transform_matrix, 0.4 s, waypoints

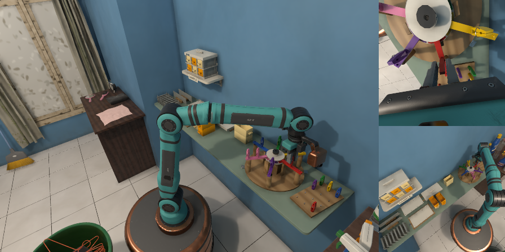R 711 20 992, 0 0 -100, 80 61 0, 19. Base. Camera 455 -783 1718, -22 81 -55, 98 19 -11
matrix: -0.606 0.795 0.004 0.711 0.795 0.606 -0.005 0.020 -0.006 0.000 -1.000 0.992; gripper: 0.019
base: 0.000 0.000 0.000

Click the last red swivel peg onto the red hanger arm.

matrix: -0.606 0.795 0.004 0.716 0.795 0.606 -0.005 0.007 -0.006 0.000 -1.000 1.065
